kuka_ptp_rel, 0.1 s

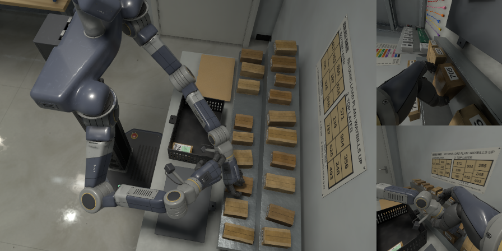R joints 83 51 -69 93 112 -72 -26, 457 -240 311, -1 70 -71, 81 42 41, 49, tips 15 15 124, 24 79 125, 6 79 125, -10 40 66, -21 39 59. L joints -28 53 -37 35 34 -30 -60, 597 -243 111, 64 -3 -76, 4 100 0, 70, tips 15 -5 124, 24 -90 126, 6 -90 125, -10 -40 59, -21 -39 54. Torso joints 653. Base. Camera 448 -649 1312, -8 47 -88, 98 18 0

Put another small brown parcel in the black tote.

R: PTP_REL {A1 -0.04, A2 -0.01, A3 0.00, A4 0.05, A5 -0.04, A6 0.06, A7 0.06}
R: GRIP(59.7)
R: SET_thumb({thumb_x -0.1, thumb_y -8.8, thumb_z 0.0})
R: SET_index({index_x 0.0, index_y 8.2, index_z 0.0})
R: SET_middle({middle_x 0.0, middle_y 7.8, middle_z -0.3})
L: PTP_REL {A1 0.29, A2 -0.05, A3 -0.03, A4 1.11, A5 -0.61, A6 -0.88, A7 0.67}
L: GRIP(55.0)
